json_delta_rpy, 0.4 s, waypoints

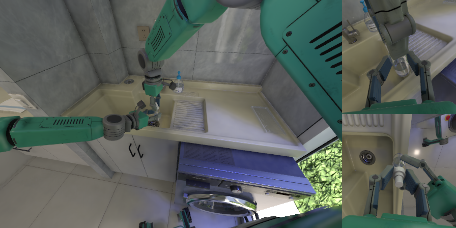R 561 -56 1071, 0 0 -100, -84 55 0, 23. L 558 -52 1031, 55 -76 -34, -81 -58 0, 31. Base. Camera 125 -19 1421, 71 -18 -68, -25 -97 0

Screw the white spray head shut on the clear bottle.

{"right": {"position": {"x": 0.4, "y": -0.1, "z": -0.6}, "rotation": {"roll": 0.0, "pitch": 0.1, "yaw": -0.4}, "grip": 0.29}, "left": {"position": {"x": -0.3, "y": -1.2, "z": -0.4}, "rotation": {"roll": 0.2, "pitch": 0.0, "yaw": -0.1}, "grip": 0.00}, "base": {"forward": 0.0, "left": 0.2, "turn_left": 0.0}}
